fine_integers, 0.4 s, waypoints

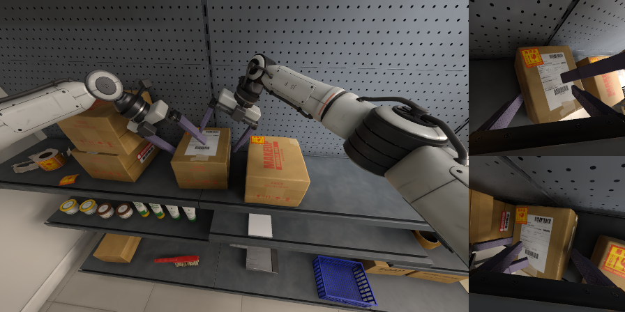R 600 99 1047, 0 49 -87, 6 -87 -49, 128. L 567 203 1043, 29 -48 -83, -11 -88 46, 128. Base. Head 5 41. Camera 154 7 1370, 75 6 -66, 8 -100 0
60032,9931,104654,-26297,-729,-195,12755,56729,20262,104311,26105,-481,4218,12800,0,0,0,804,7192

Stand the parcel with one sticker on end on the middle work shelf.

60997,11405,102129,-26318,-711,-303,12800,57728,18794,101852,26106,-471,4290,12800,-8,-2,0,793,7178
